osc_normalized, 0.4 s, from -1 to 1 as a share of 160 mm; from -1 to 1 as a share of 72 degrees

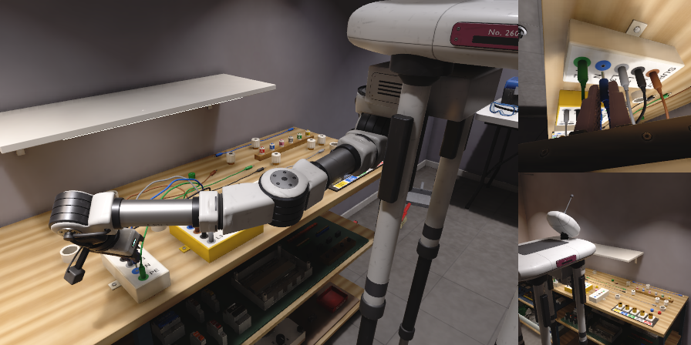R 496 560 96, 29 -48 -83, 85 53 -1, 12. Base. Camera -162 810 611, 64 -63 -43, -70 -71 0

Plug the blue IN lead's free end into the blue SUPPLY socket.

[0.002, -0.009, -0.006, 0.000, 0.000, 0.000, 1.00, 0.000, 0.000, 0.000]
